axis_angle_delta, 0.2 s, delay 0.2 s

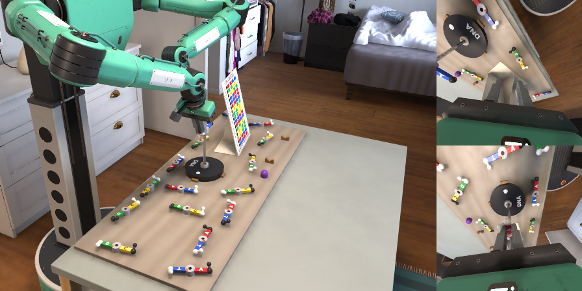R 515 -31 183, 0 37 -93, -100 0 0, 11. L 417 124 181, 26 23 -94, -67 74 -1, 34. Base. Camera 1040 -1094 770, -35 81 -48, 91 41 3

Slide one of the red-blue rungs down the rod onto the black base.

right position: 0.1 0.0 -8.4; rotation: -0.44 -0.89 -0.13 0.5; gripper: 0.0
left position: 0.0 0.0 0.0
base: 0.0 0.0 0.0
